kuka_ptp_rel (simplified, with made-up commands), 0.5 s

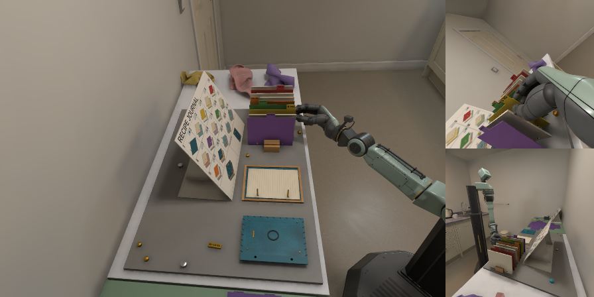R joints 86 3 98 10 -12 80, 171 -654 124, 68 -74 0, -74 -68 0, 9, tips 19 42 149, 31 71 150, 8 71 150, -13 49 80. Torso joints 617. Base. Camera 875 8 817, -36 -65 -67, -83 55 -8

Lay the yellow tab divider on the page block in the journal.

PTP_REL {A1 -0.22, A2 0.45, A3 -0.58, A4 -1.08, A5 0.13, A6 1.05}
GRIP(8.7)
SET_thumb({thumb_x 0.0, thumb_y 3.7, thumb_z 0.9})
SET_middle({middle_x 0.0, middle_y -1.7, middle_z 0.5})
